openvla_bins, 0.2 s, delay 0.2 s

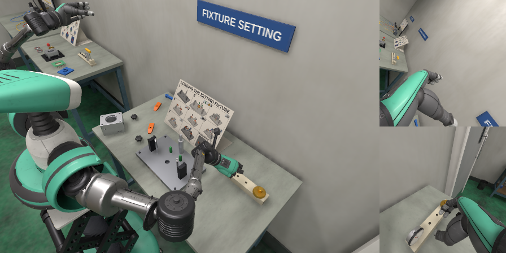R 190 182 989, 24 35 91, 87 33 -36, 36, tips 15 21 124, 24 72 125, 7 73 125, -10 41 66, -21 40 59. L -424 -491 919, 87 -25 41, 47 63 -62, 96, tips 15 12 123, 21 -106 124, 4 -106 125, -13 -107 122, -28 -104 102. Base. Camera 963, 0 -73 -68

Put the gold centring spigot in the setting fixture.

157 145 117 138 127 120 97 128 128 128 128 128 128 128 128 128 128 128 128 128 128 128 128 128 128 128 128 128 255 128 128 128 128 128 128 128 128 128 128 128 128 128 128 128 128 128 128
